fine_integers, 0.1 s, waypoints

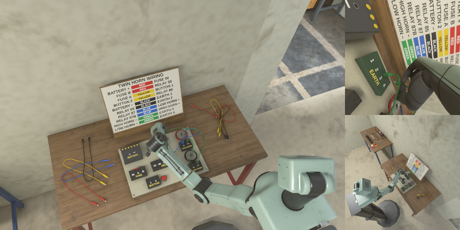R 717 165 95, 9 -60 -80, 99 16 0, 0, tips 23 43 128, 25 65 131, 8 54 76, -14 51 67. Base. Camera -84 447 1574, 52 -21 -83, -33 -94 3
71700,16466,9506,16832,19709,-5666,0,2304,4290,12841,2528,6533,13103,816,5399,7602,-1356,5145,6736,0,0,0

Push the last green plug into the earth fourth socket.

71755,16505,7811,16758,19710,-5613,26,2299,4796,12646,2613,5935,12807,812,5417,7660,-1352,5081,6906,15,0,3
